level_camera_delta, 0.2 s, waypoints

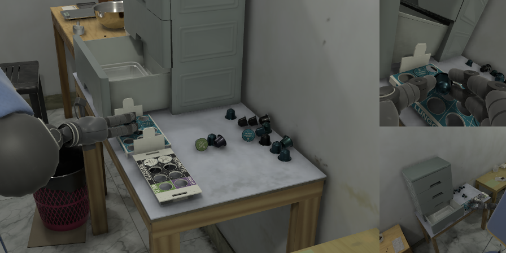R -179 642 1258, 60 21 77, 79 -29 -54, 18, tips 0 -22 176, 15 18 177, -15 21 179. Base. Camera 695, 0 46 89, 100 0 0

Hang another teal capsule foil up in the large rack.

R500508499500500500497t500501499i500500500m500499500 B500500500
